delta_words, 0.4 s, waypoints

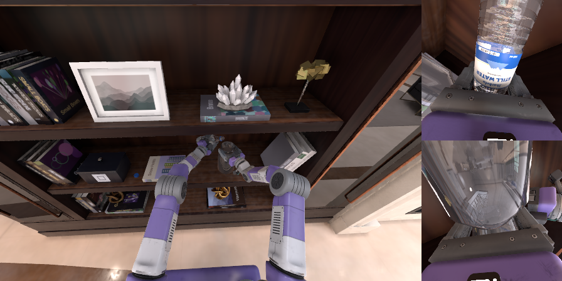R 98 674 665, -51 0 86, -86 0 -51, 85. L 19 642 727, 54 0 84, -44 -85 28, 66. Camera 907, 0 67 74, 100 0 0

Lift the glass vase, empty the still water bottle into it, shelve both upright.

R up 2 near 1 tipaway 0 close 10 L left 1 up 15 near 1 tipaway 9 tipleft 14 close 6
